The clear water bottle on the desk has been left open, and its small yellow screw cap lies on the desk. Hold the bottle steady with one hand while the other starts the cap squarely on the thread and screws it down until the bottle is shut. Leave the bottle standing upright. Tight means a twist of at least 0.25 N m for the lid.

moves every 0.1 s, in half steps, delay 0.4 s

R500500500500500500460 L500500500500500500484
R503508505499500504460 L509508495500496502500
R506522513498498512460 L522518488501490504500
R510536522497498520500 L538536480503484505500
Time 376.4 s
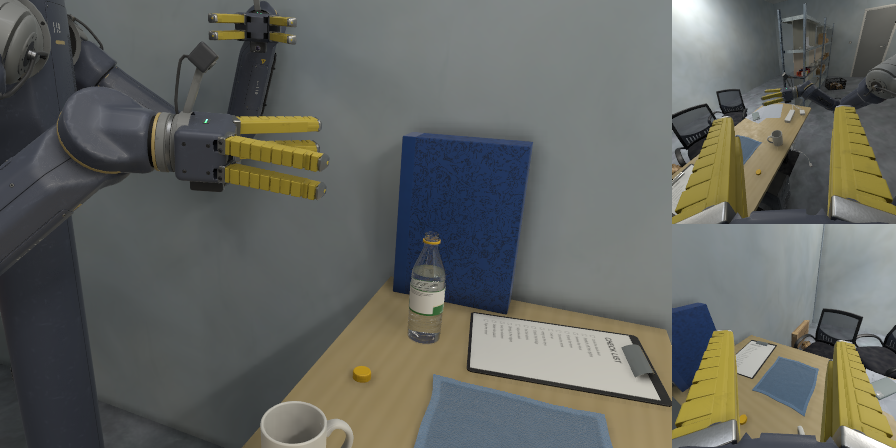C517 R497522393599507509508513401110e375567355 L462485500505507400400498495110e429560571

R515548531494496525460 L549556478505478507500
R521554542492494531463e558464472 L554574483505474509500e466542488
R524558549492494535500 L555588489506470509500e456548486
R524560551493494537500 L552594493506470509500e451550491
R524560551493494537500 L547598498508472510500e450546493
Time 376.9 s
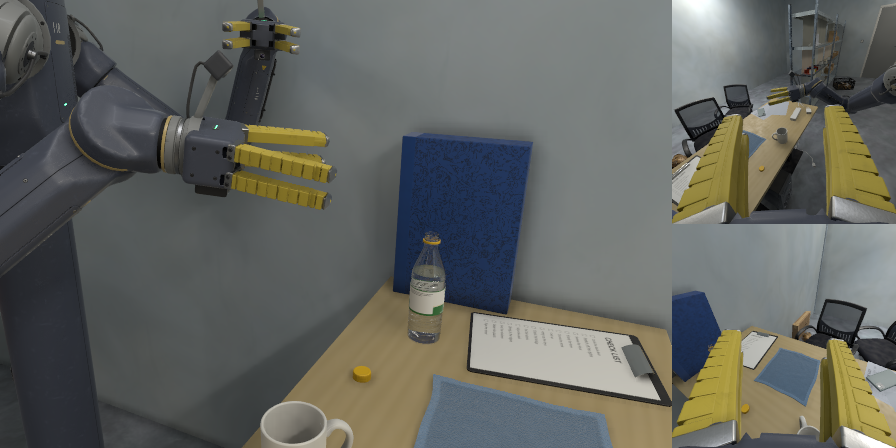C517 R499528396598517509507512401091e377564353 L468490497513509401401495486095e427562570

R524560551491494537500 L544600502508474510500
R524560551491494537500e599440489 L544600504509474508500
R522560549491496537500e599454503 L542600505509476508500
R520562546491496537500e594472519 L540600505509476508500
R520564546493494537500e585492533 L542600505509478506500
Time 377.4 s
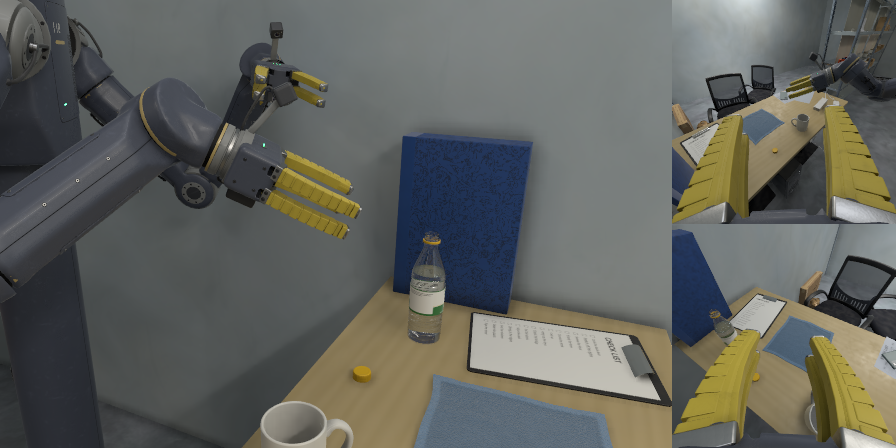C517 R505544410587548512510508401061e397553346 L482515495536517408408488462095e416574567

R518564546493494537500e579508544 L540598505509480506500
R519566544493494537500e574516552 L542598503511480506500
R517568542493494537500e568520555 L542598501511480504500
R514570537491494537500e559520555 L545596498512482502500
R513572533492494535500e555518556 L547596496512484502500
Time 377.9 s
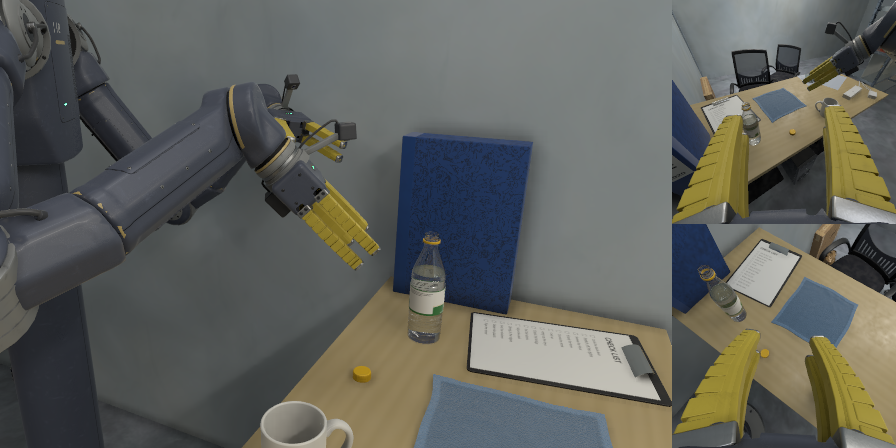C517 R511562424563577510512503401061e426545352 L494544496554527421420486441095e401586563

R511574528492494535500e547518553 L550592491510484502500
R508576524494494535500e543516554 L553590485510486500500
R507578519493496537500e539516554 L561584476512486500500
R505580515492496535500 L566578471512486500500e524488470
R503572509492494531500 L561562466511488498500e532482481
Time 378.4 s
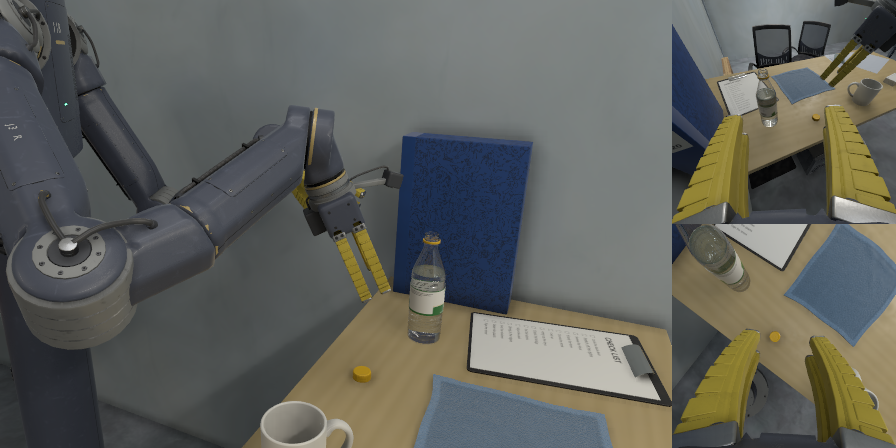C517 R515582433533594506517500401061e441550366 L507570495565536433431491428095e395590554

R499558504494496525500 L552544471509492497500e536480494
R498544502497498516500 L542528471507496497500e535480498
R500536502 L532516479e528482493
R500524500 L519508485500498500500e516490489
R500512498 L510502492
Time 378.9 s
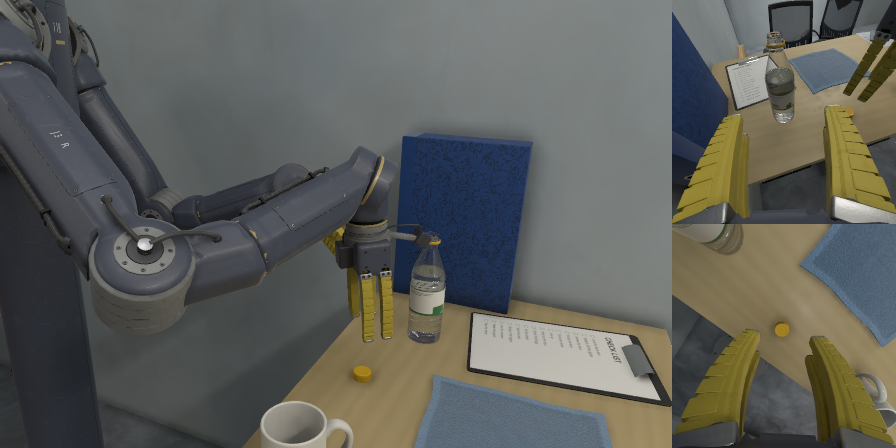C517 R516600436505600501521500402061e449554378 L521588489571541443438498421095e399588547

R500506500 L505500497
R500502500500500500500
hold
L500500500
hold
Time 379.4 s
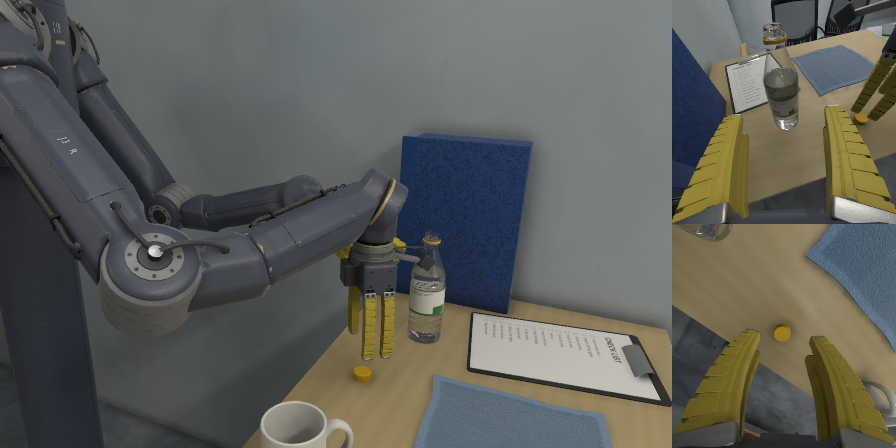C517 R516607436500600500521500402061e450556382 L527592484573541445440500420095e405584546

R496508501
R492520501
R490530500
R490538500
R492532501
R498520500
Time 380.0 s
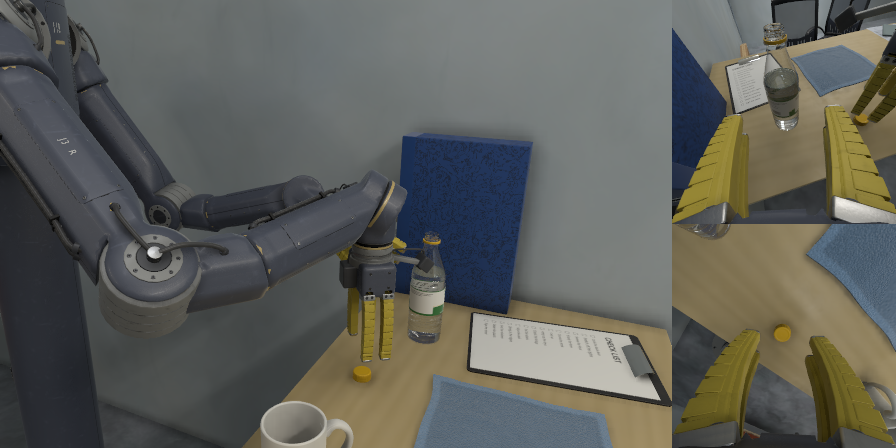C517 R515609437500600500521500402061e449558382 L527592484573541445440500420095e405584545

R500508500
hold
hold
R500500500500500500481
R500504500
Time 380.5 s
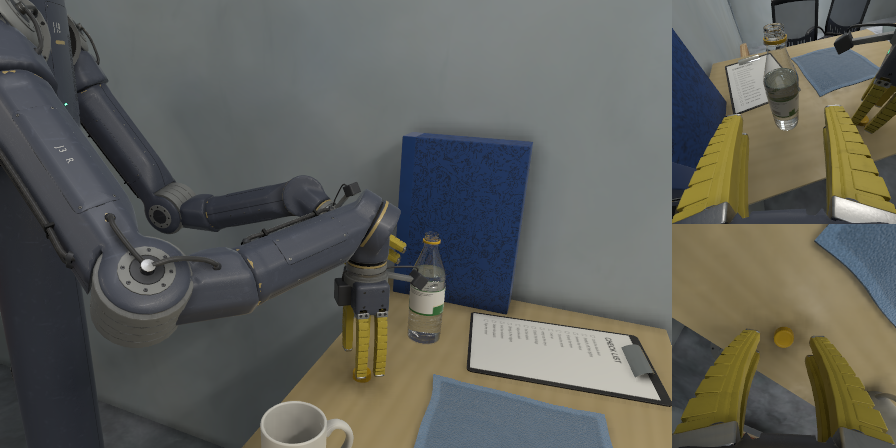C517 R514616437500600500521500402061e446561383 L527592484573541445440500420095e405584545

R500508500
R500510500
R500510500
R500510500
R500510500
R500510502
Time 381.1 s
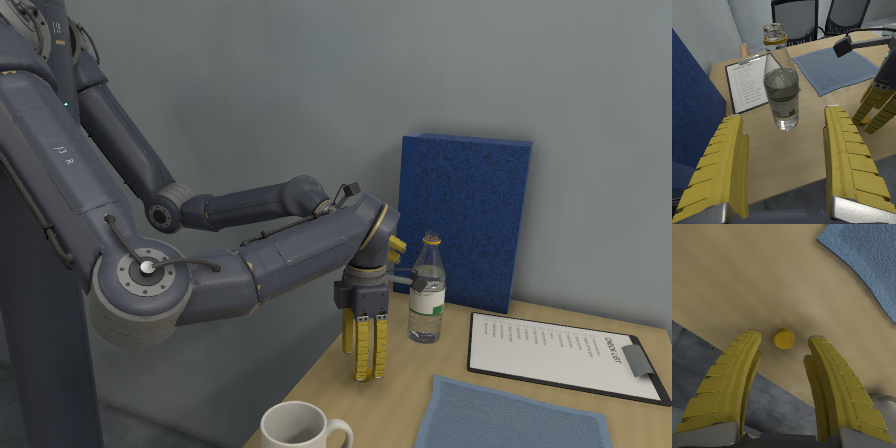C517 R514617437500600500521500402047e446561383 L527592484573541445440500420095e405584545

R500512502
R500512500
R500510500
R502510500
R500510500
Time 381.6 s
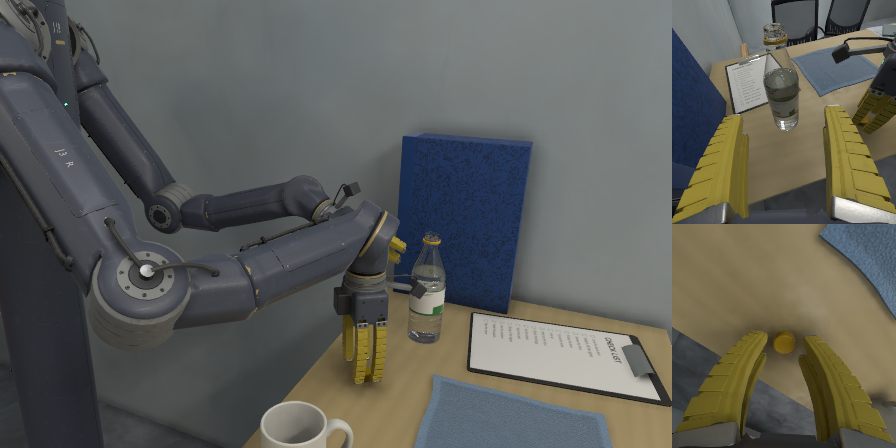C517 R514620437500600500521500402043e445563384 L527592484573541445440500420095e405584545

R500510500
R500508500
R500508500
R500500500
hold
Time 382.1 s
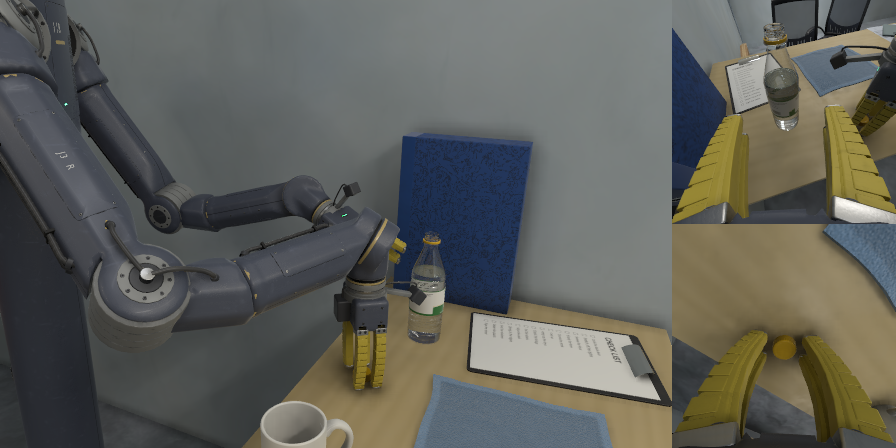C517 R514623437500600500521500402043e445563385 L527592484573541445440500420095e405584545

hold
hold
hold
hold
hold
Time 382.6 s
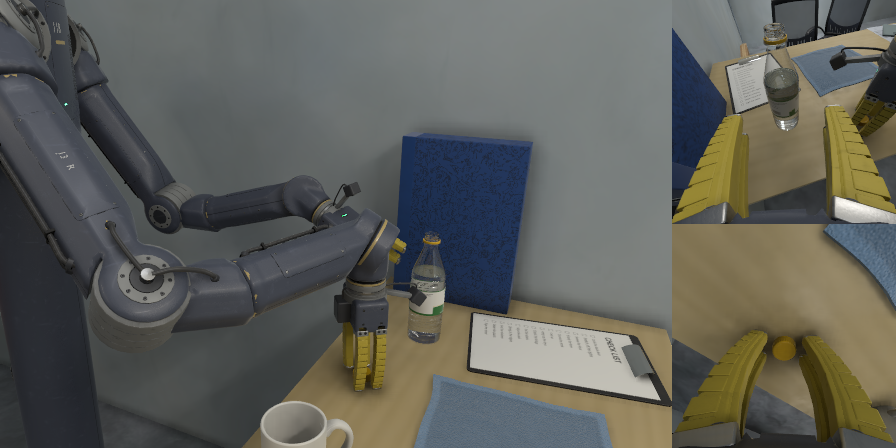C517 R514623437500600500521500402043e445564385 L527592484573541445440500420095e405584545

R500498500500500500460
R500498500500500500460
R500500500500500500460
hold
R500500500
R500500500500500500461
hold
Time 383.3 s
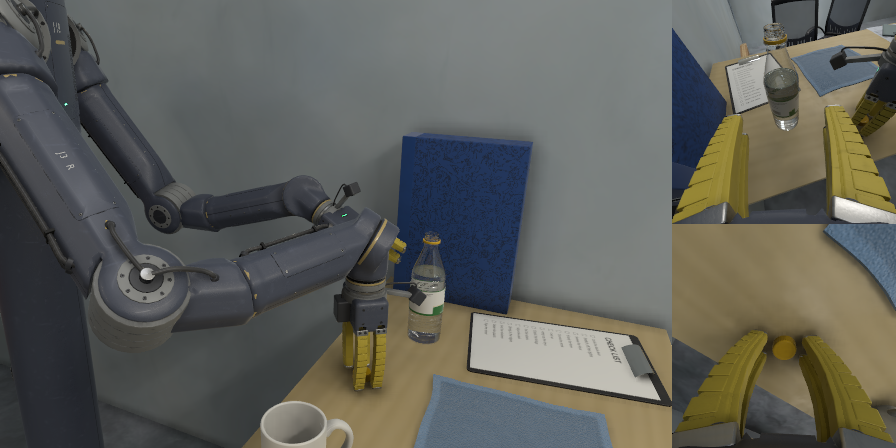C517 R514623437500600500521500402043e445563385 L527592484573541445440500420095e405584545

hold
hold
hold
R500482500500498500500
R500460500500496500500
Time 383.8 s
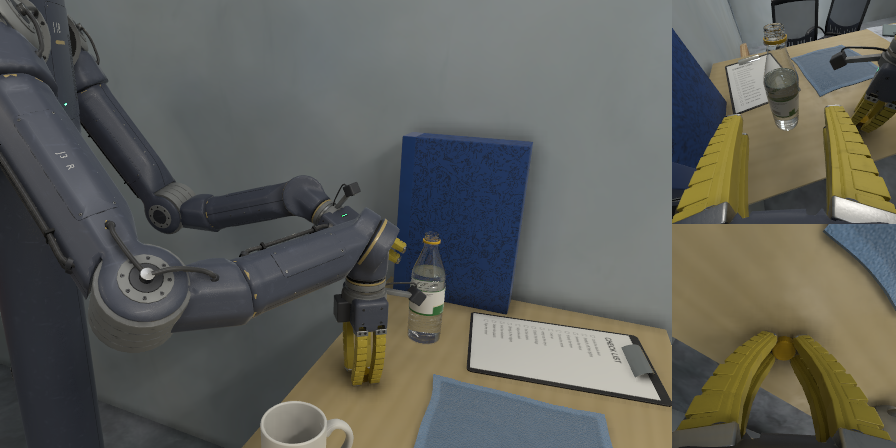C517 R514623437500600500521500402019e445563385 L527592484573541445440500420095e405584545

R504436503500492500500
R505422505500488500500
R509408508500486502500
R512402512500484502500e539452497 L502502498
R517402517500484502500 L509514494
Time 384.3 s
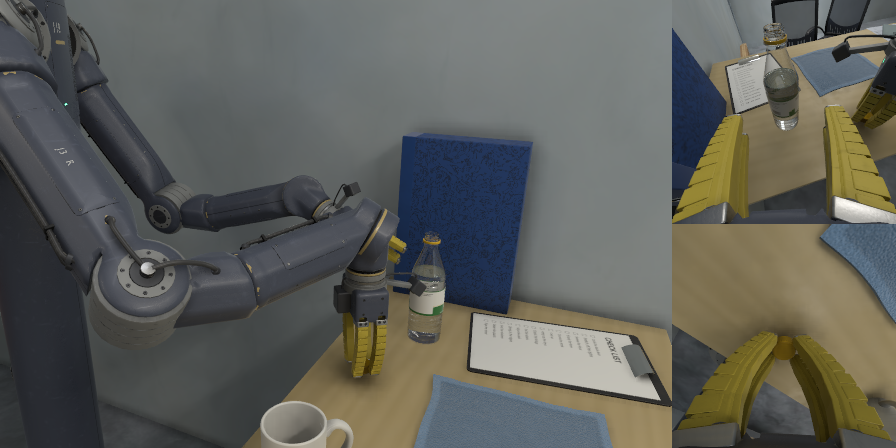C517 R514615437501600500525500403018e447560382 L527592484573541445440500420095e405584545

R519404522500484502500 L519528487
R524406525500484502500 L528542481e525484496
R529408530500482500500 L534550478e535476498
R534412536500484500500 L541550475
R538416539500484500500 L544544467e547460476
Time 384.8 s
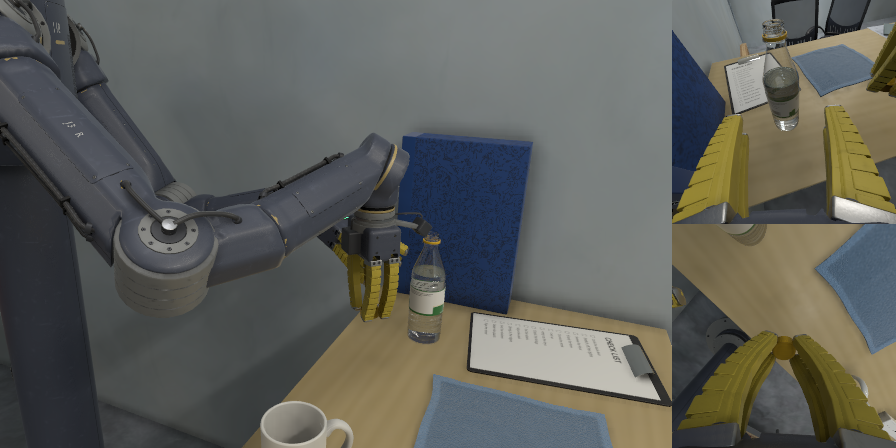C517 R517592440500600500537500407018e455550381 L529594483573541445440500420095e405584545

R543422546502484500500 L545536463e558448482
R548428551502484500500 L545530465500500500460e564440485
R553438558500484500500e550446564 L537520476500500500460e552446481
R558452563498484500500e546452573 L525514484502500500460e538458482
R562470566500484498500 L512508490e522476490
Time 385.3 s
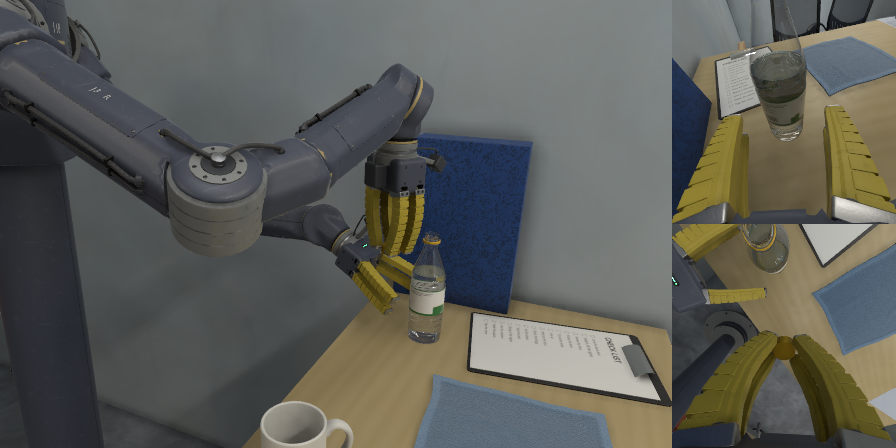C517 R527566451500600500552500415018e471531390 L540607475573541445440500420095e418573540

R558492561500484498500 L505502497500500500466
R543516546500488498500
R525532529500492498500
R510534512500496498500
R504526503
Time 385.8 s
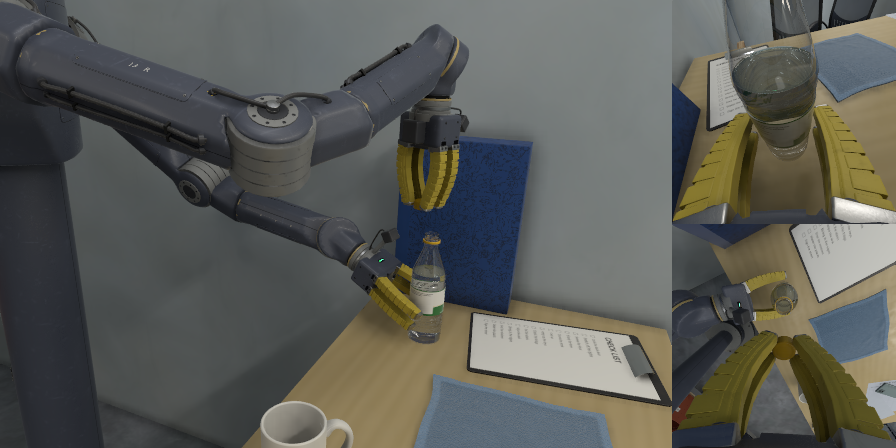C517 R541555466499600500563501423018e481522406 L546611471573541445440500420066e427564537

R500516500
R498512500 L500498500500500500492
hold
L500498500500500500504
hold
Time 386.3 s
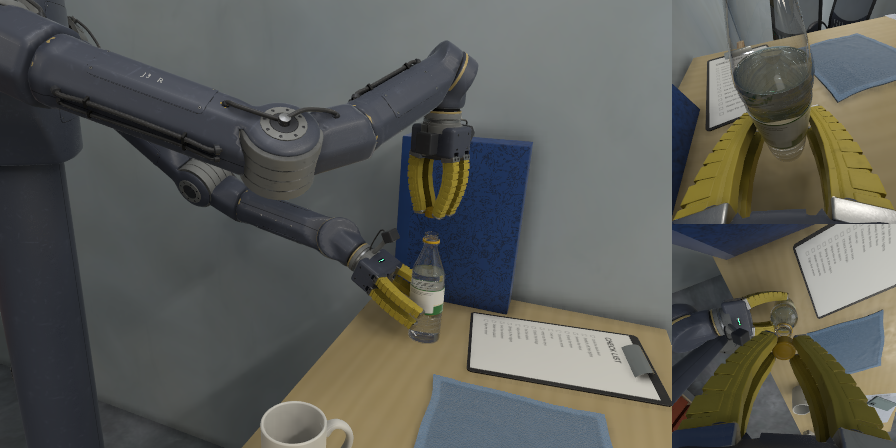C517 R546562471500600500567500426018e482527418 L546611471573541445440500420056e427564537

hold
hold
hold
hold
hold
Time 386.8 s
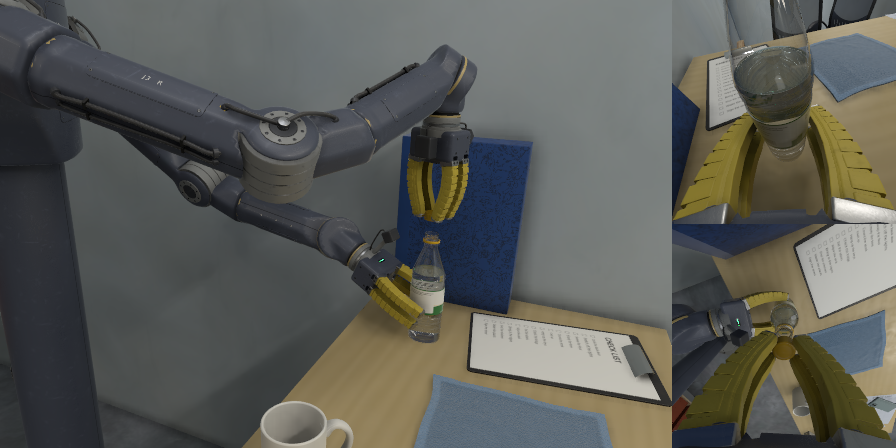C517 R546562471500600500567500426018e482527418 L546611471573542445440500420056e427564537

hold
hold
L500496500
hold
hold
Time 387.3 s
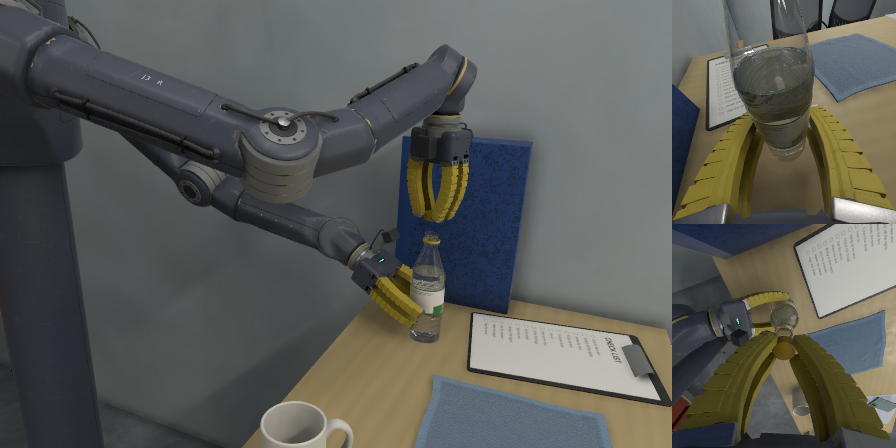C517 R546562471500600500567500426018e482527418 L546611471573542445440500420056e427564537

hold
R502508500
R502516500
R500522500
R500522498
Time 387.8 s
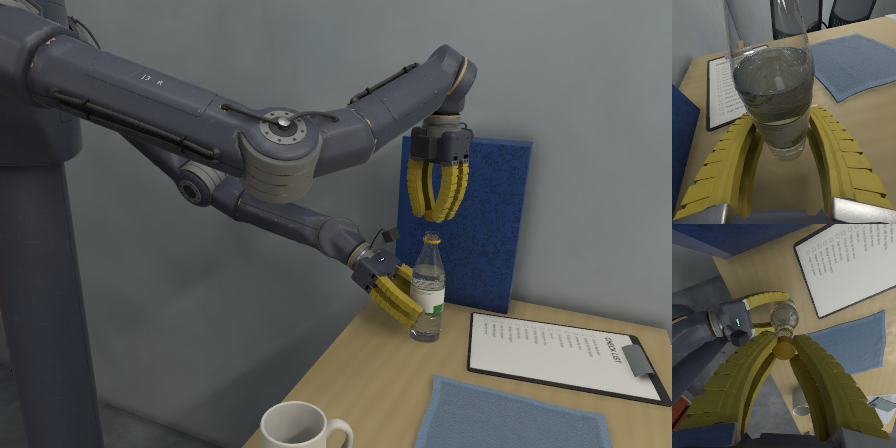C517 R546562471500600500567500426018e482527418 L546610471573542445440500420056e427564537

R500520498
R500512500
R500508500
R500508500
R500508500
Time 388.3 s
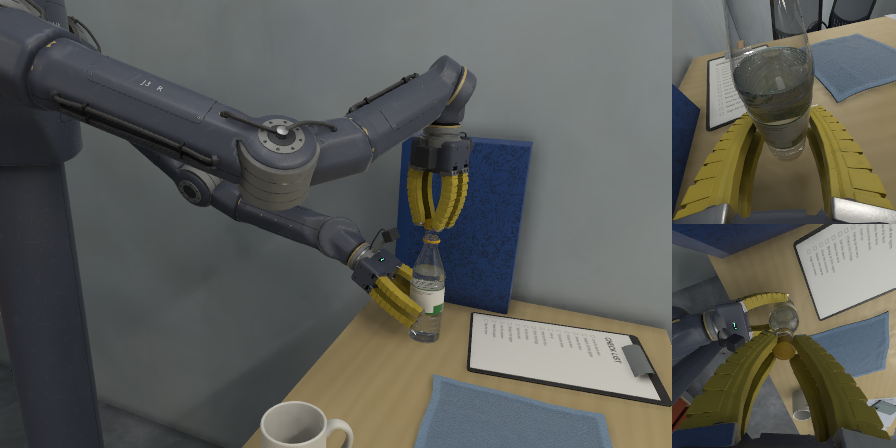C517 R546567471500600500567500426018e481530419 L546610471573542445440500420056e427564537

R500508500
R500508500
R500510500
hold
hold
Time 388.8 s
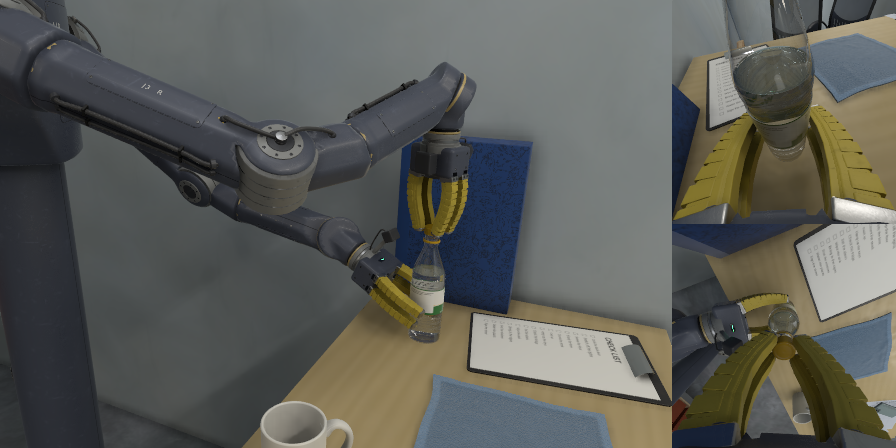C517 R546569471500600500567500426018e480531419 L546611471572542445440500420056e427564537

hold
R498502500
R498496500
R498494502
R497496504
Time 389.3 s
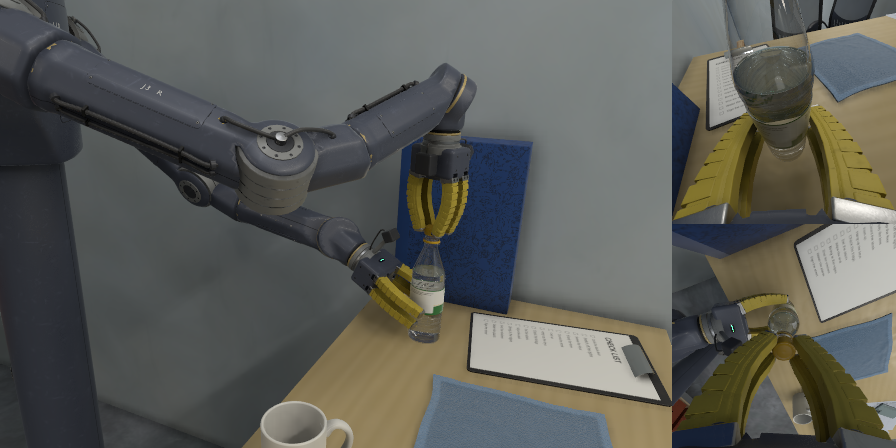C517 R546569471500600500567500426018e480532419 L546611471572542445440500420056e427564537

hold
R500502500
R500506500
R500508500
R500508500
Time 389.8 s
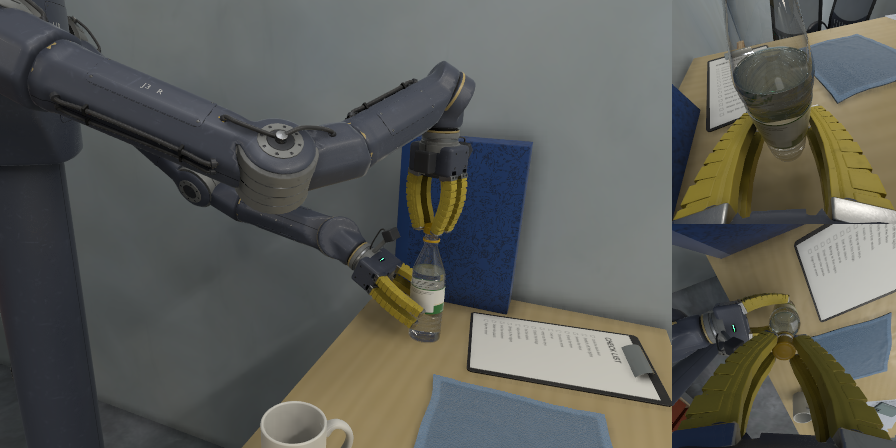C517 R546569471500600500567500426018e481531419 L546610471573541445440500420056e427564537

R500506500
hold
hold
R500500500500502500500
R500502500500522500500
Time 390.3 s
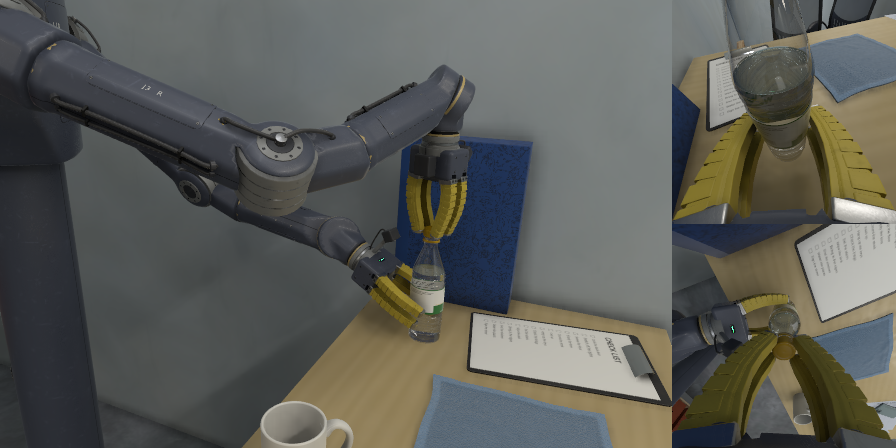C517 R546571471500600500567500426018e480532419 L546610471573542445440500420056e427564537

R500502500500546500500
R498502500500564498500
R498502500500574498500
R500502500500578500500
R500502500502580500500
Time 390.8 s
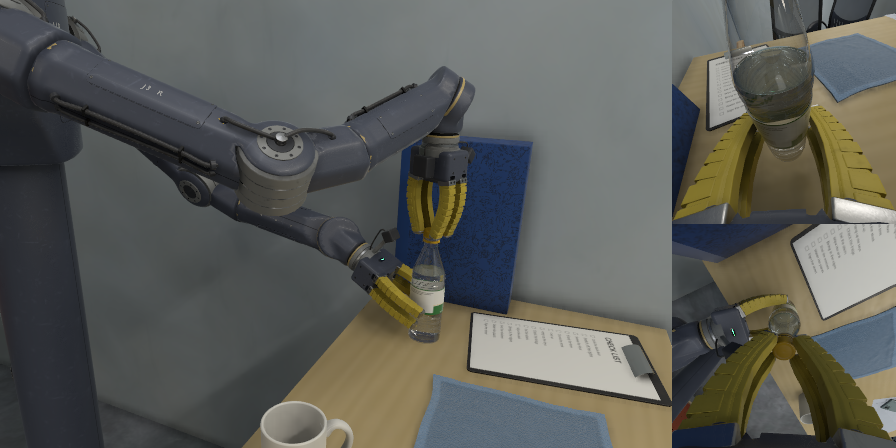C517 R546571471500600500554500416018e481531419 L546611471572542445440500420056e427564537

R500502500502580500500
R500502500500580500500
R500502500500578500500
R500502500500578500500
R500502500500580500500
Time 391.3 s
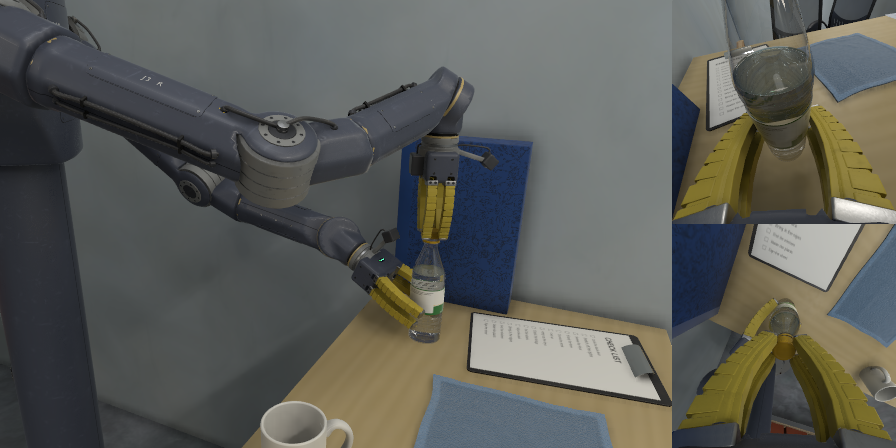C517 R546571471500600500485500401018e481528416 L546611471572542445440500420056e427564537

R500502500500580500500
R498500500500578500500
R498502500500578500500
R500502500500580500500
R500502500500580500500
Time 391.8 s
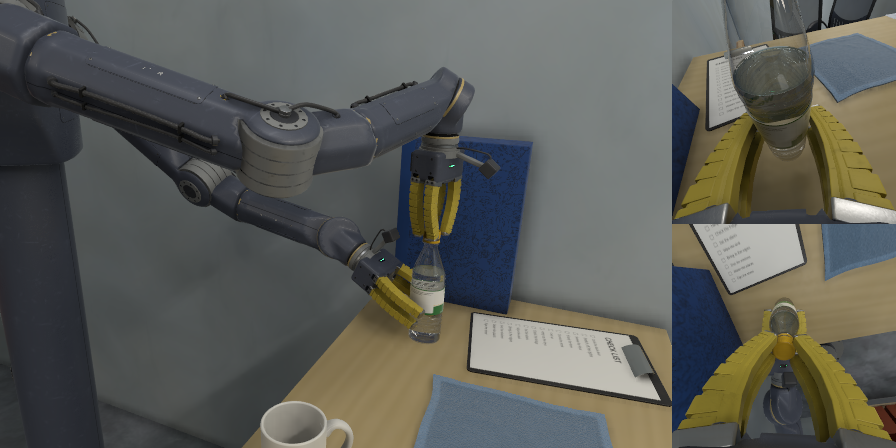C517 R546571471500600500427500431018e482525414 L546611471572542445440500420056e427564537

R500502500500580500500
R500502500500578500500
R500500500500578500500
R500500500500580500500
R500502500500580500500
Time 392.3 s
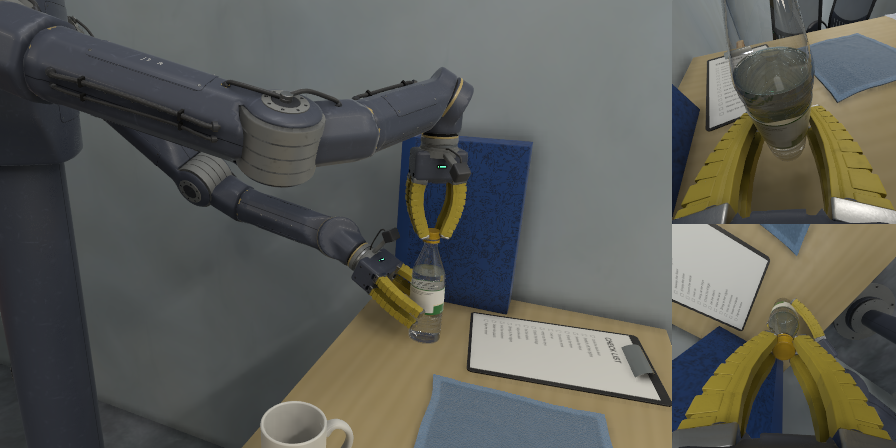C517 R546571471501600500400501506018e483520412 L546610471572542445440500420056e427564537

R500504500502580502500
R500502500502578502500
R498500500500578500500
R498500500500578500500
R500502500502580500500
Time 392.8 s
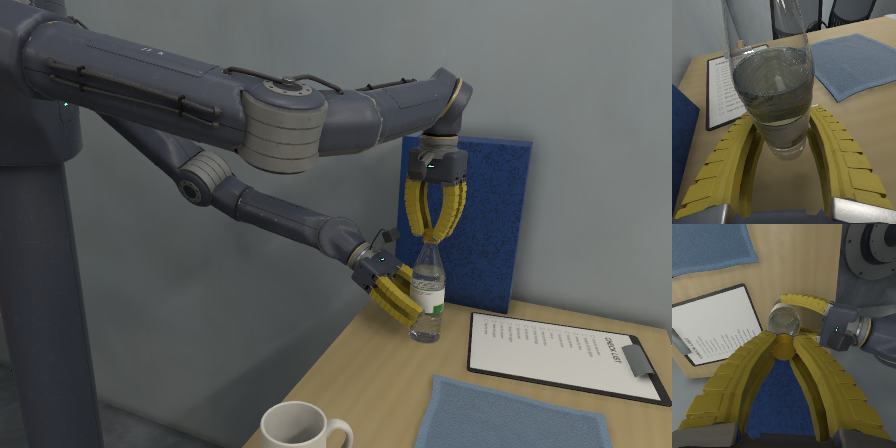C517 R546571471501600500425501566018e484517411 L546611471572542445440500420056e427564537

R500502500502580500500
R500502500500578500500
R500502500500578500500
R500502500500580500500
R500502500502576500500
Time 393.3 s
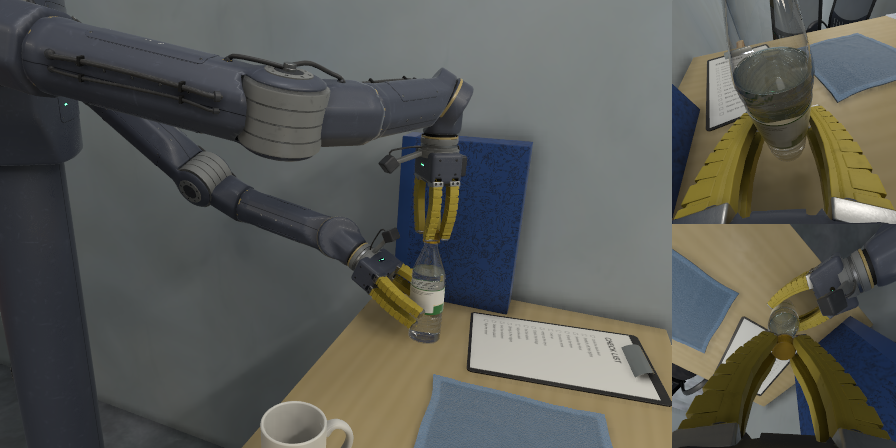C517 R546571471500600500497500600018e484512410 L546611471572542445440500420056e427564537

R500500500502572500500
R500502500500562500500
R500502500500548500500
R498502500502532500500
hold
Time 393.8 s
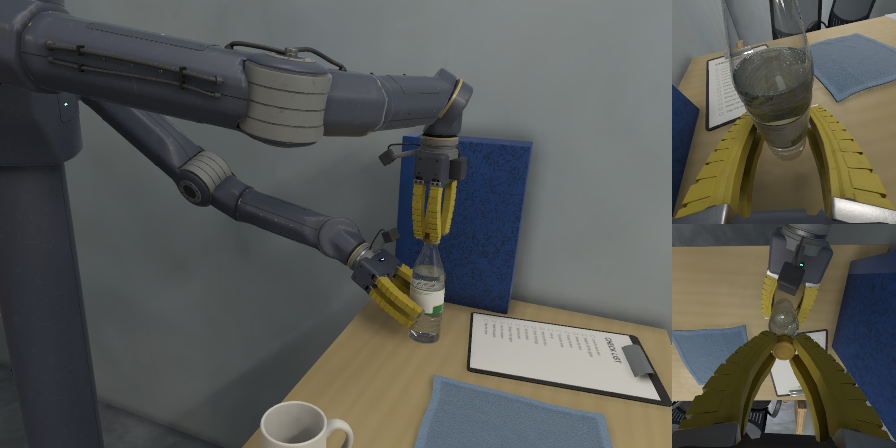C517 R546571471500600500562500578018e485508410 L546610471572542445439500421056e427564537

hold
L502500500500498500504
hold
hold
hold
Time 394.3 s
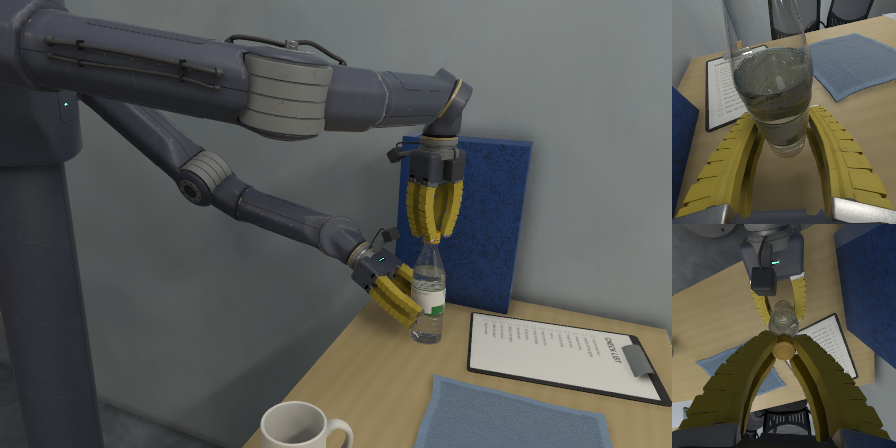C517 R546571471501600500578499562018e485507409 L546610471572542444439500421056e427564538

hold
hold
L500500500500500500500
hold
hold
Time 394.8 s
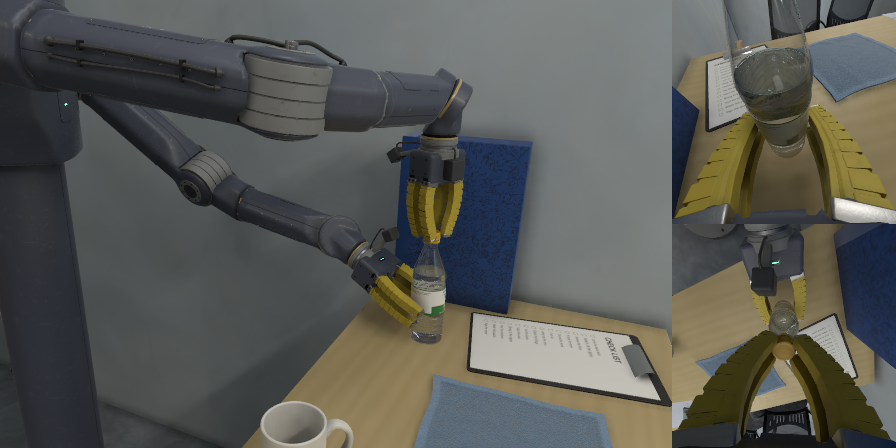C517 R546571471501600500579499562018e485507409 L546610471572542444439500421056e427564538

R500502502500502502500
R500502502500502502534 L500500500500498500525
hold
R500502500
hold
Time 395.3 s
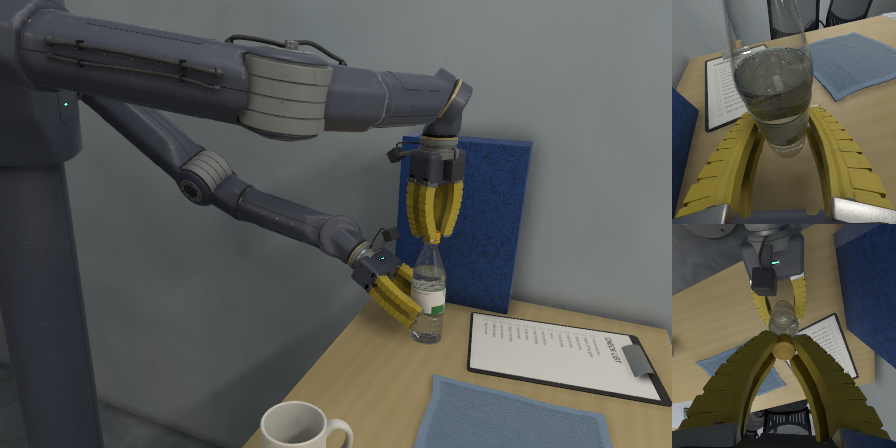C517 R546571471501600500579499562018e485507409 L546610471571542444438500421056e427564538

hold
R500498500
R500492500 L497500504500500500513
R500472500 L486492512498498500500
R498450500501500496500 L471484523
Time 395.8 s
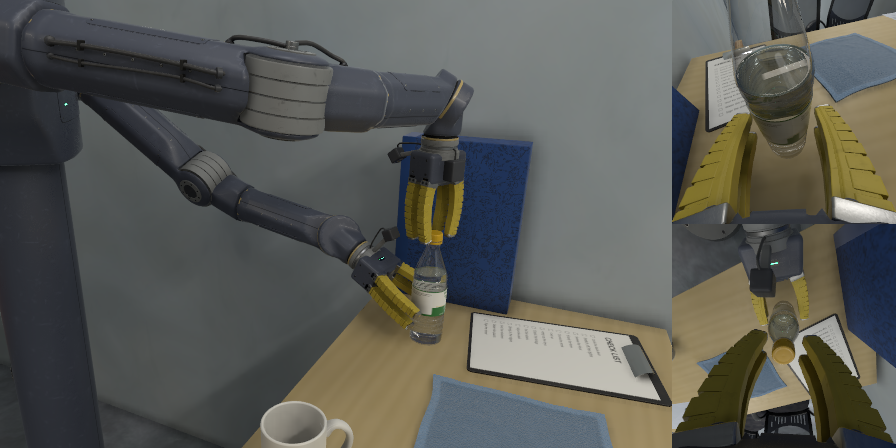C517 R546572471500600500579500561051e485507410 L546610471572542444439500421081e427564538

R490434498503500482500 L455476537
R479430494505500472500 L443466545
R467440492506500467500 L439464548500500498500
R461454493506500468500 L442468543
R457468492506500477500 L453474534
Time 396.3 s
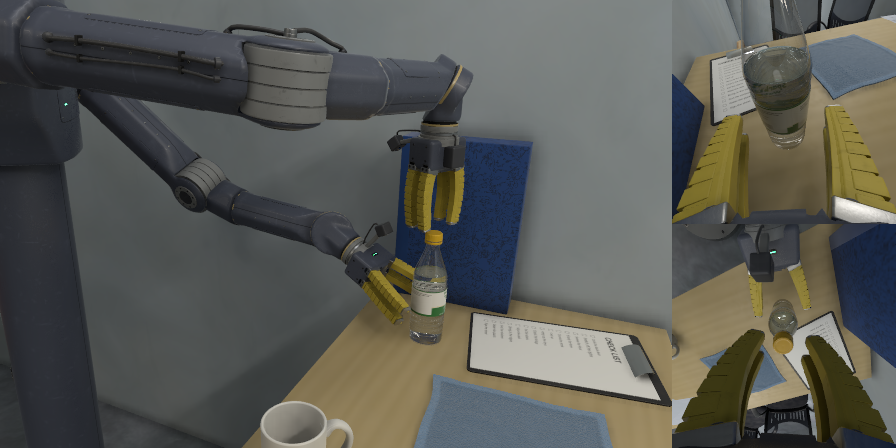C517 R545564471503600501579498561051e485504409 L542608474572542445440500420095e423569542

R463476493504500487500 L468482523
R478490496501500494500 L486492512
R494498499
hold
hold
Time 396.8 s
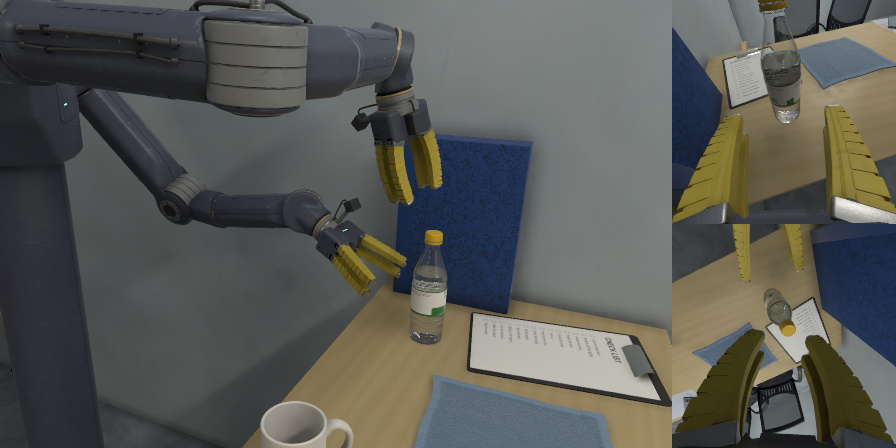C517 R535550469530595506575473560051e479498389 L527599486573541446440500420095e407582558

hold
hold
L500502500
hold
L500502500
hold
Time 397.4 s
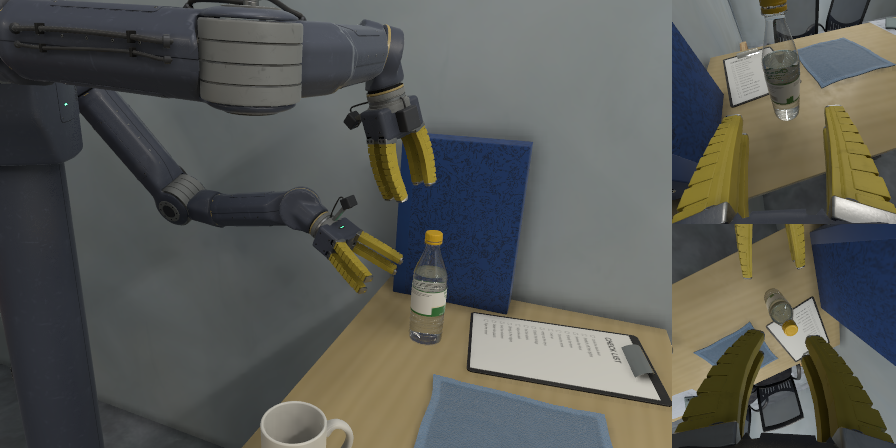C517 R534550469530595506575473560051e478497388 L526599486573541445440500420095e407582558

hold
hold
hold
hold
hold
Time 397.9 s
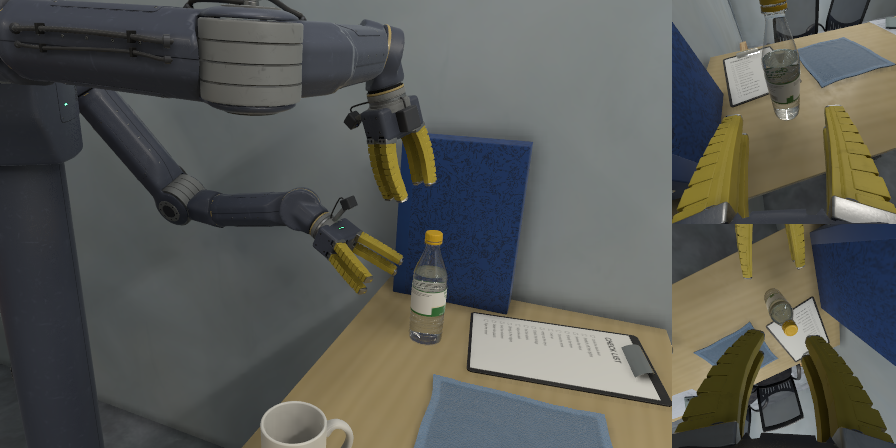C517 R534550469530595506575473560051e478497388 L526599486573541445440500420095e407582558

hold
hold
hold
hold
hold
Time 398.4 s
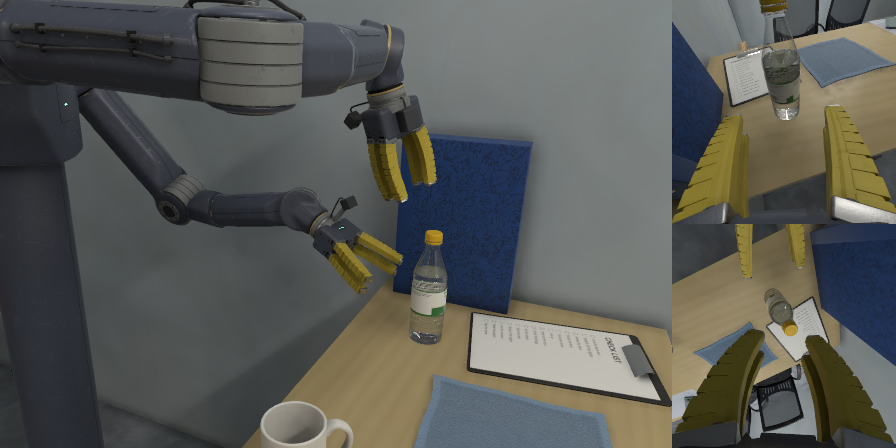C517 R534550469530595506575473560051e478497388 L526599486573541445440500420095e407582558

done
